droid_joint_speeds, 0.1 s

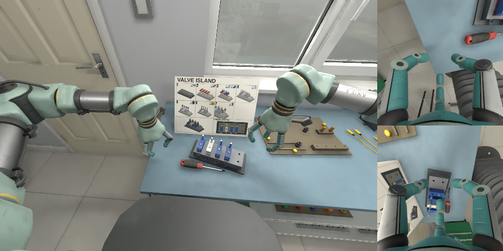R joints 93 49 -92 110 -123 109 62, 469 -243 958, 0 1 -100, -81 58 0, 52, tips 0 -34 147, 30 17 146, -29 17 147. L joints 91 40 -97 120 -129 100 -27, 444 162 914, 9 0 -100, 24 -97 3, 52, tips 0 34 146, 30 -17 147, -29 -17 147. Torso joints 357. Base. Head 5 46. Camera 107 6 1393, 69 6 -72, 8 -100 0

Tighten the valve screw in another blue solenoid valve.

[-0.05, 0.19, -0.03, 0.03, -0.03, -0.07, -0.13, 0.63, 0.000, 0.000, 0.000, 0.000, 0.000, 0.000, 0.000, 0.000, 0.000, 0.03, -0.24, -0.23, -0.04, -0.02, -0.30, -0.98, 0.63, 0.000, 0.000, 0.000, 0.000, 0.000, 0.000, 0.000, 0.000, 0.000, 0.000, 0.000, 0.000, 0.00, 0.00, 0.00]
